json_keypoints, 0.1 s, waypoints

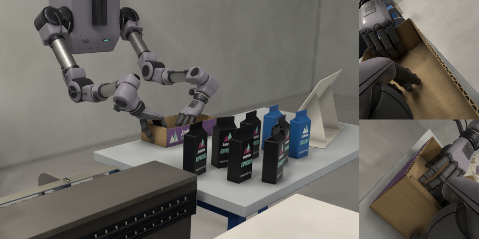R 598 -130 823, 21 11 -97, 5 99 12, 4, tips 14 38 123, 21 56 123, 5 57 124, -12 59 121, -31 60 109. L 595 63 816, -4 -2 -100, 0 100 -2, 96, tips 16 8 123, 26 -105 124, 5 -106 125, -16 -106 122, -40 -102 103. Base. Camera 1880 -1417 1354, -65 72 -24, 74 67 3
{"right": {"points": [573.3, -142.9, 939.7, 597.6, -141.8, 821.6, 598.7, -118.2, 824.5], "thumb": [14.0, 37.8, 122.6], "index": [21.3, 56.1, 123.3], "middle": [5.0, 57.1, 123.9], "ring": [-11.8, 58.9, 120.8], "little": [-30.7, 59.8, 109.5]}, "left": {"points": [599.8, 66.0, 935.5, 594.6, 121.1, 814.3, 595.1, 5.1, 817.1], "thumb": [15.7, 8.5, 123.4], "index": [25.9, -105.5, 124.4], "middle": [5.0, -106.1, 124.9], "ring": [-16.1, -106.3, 121.9], "little": [-39.7, -101.9, 103.2]}, "base": [0.0, 0.0, 0.000]}

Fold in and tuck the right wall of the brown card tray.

{"right": {"points": [571.7, -143.2, 942.9, 595.2, -139.1, 824.9, 596.2, -119.2, 827.4], "thumb": [20.0, 70.7, 106.1], "index": [20.3, 41.1, 117.3], "middle": [5.0, 47.6, 119.9], "ring": [-11.9, 56.6, 120.0], "little": [-30.7, 56.3, 108.5]}, "left": {"points": [594.8, 64.9, 918.5, 586.8, 125.4, 800.1, 589.4, 9.8, 797.3], "thumb": [15.9, 8.2, 123.0], "index": [25.8, -104.2, 124.8], "middle": [5.0, -99.0, 128.2], "ring": [-16.3, -106.8, 121.8], "little": [-39.3, -101.0, 103.4]}, "base": [0.4, 0.4, 0.000]}
